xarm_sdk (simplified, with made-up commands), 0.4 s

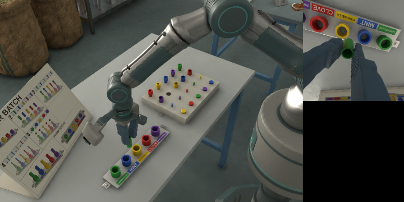R 593 284 111, 0 1 -100, 26 97 1, 21. Base. Camera 220 849 929, 31 -66 -68, -92 -40 -4
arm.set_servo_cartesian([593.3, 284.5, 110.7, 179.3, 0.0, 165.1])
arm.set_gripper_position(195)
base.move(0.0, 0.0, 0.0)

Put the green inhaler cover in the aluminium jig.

arm.set_servo_cartesian([598.8, 371.1, 104.0, 178.4, 0.2, 165.1])
arm.set_gripper_position(129)
base.move(0.2, 0.1, 0.0)
